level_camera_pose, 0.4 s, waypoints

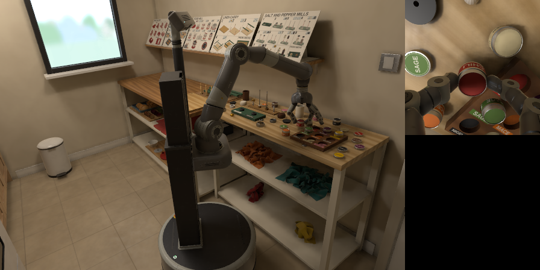R 523 619 1439, 3 100 -1, 95 -3 -31, 37, tips 0 -31 175, 30 109 168, 0 29 177, -30 109 168. Base. Camera 675, -3 42 91, 100 8 0
R631655610503600499595497469037t500500500i500500500m500500500r500500500 B500500500

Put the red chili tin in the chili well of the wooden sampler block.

R644652602500600491595497469022t500523492i500487507m500465486r500488507
